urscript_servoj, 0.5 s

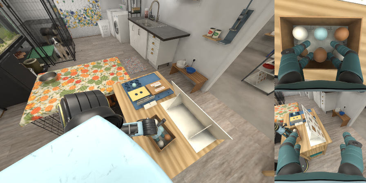R joints 12 41 22 113 -87 90 -127, 476 -287 391, 47 73 -49, 84 -55 -2, 112, tips 19 -66 131, 19 66 131, -19 66 131, -19 -66 131. L joints -23 21 -28 131 -5 -81 120, 324 139 69, 38 -3 -93, -9 -100 0, 50, tips 18 33 131, 19 -33 131, -19 -26 132, -19 26 132. Torso joints 849. Base. Head 52 49. Camera 100 60 706, 41 52 -75, 78 -62 0
servoj([0.2062, 0.7149, 0.3904, 1.9662, -1.5192, 1.5743, -2.2241]) # right
rq_move(0) # right
set_thumb([0.019, -0.066, 0.131]) # right
set_index([0.019, 0.066, 0.131]) # right
set_middle([-0.019, 0.066, 0.131]) # right
set_ring([-0.019, -0.066, 0.131]) # right
servoj([-0.4100, 0.3631, -0.4942, 2.2806, -0.0951, -1.4081, 2.0984]) # left
rq_move(141) # left
set_thumb([0.018, 0.033, 0.131]) # left
set_index([0.019, -0.033, 0.131]) # left
set_middle([-0.019, -0.026, 0.132]) # left
set_ring([-0.019, 0.026, 0.132]) # left
set_torso([0.849])
set_base([0.000, 0.000, 0.0000])
set_head([0.8994, 0.8516])

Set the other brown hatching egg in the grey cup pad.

servoj([-0.4105, 0.3699, -0.5027, 2.2413, -0.0980, -1.3650, 2.1131]) # left
rq_move(140) # left
set_middle([-0.019, -0.018, 0.130]) # left
set_ring([-0.019, 0.018, 0.130]) # left
set_base([0.000, 0.000, 0.0004])
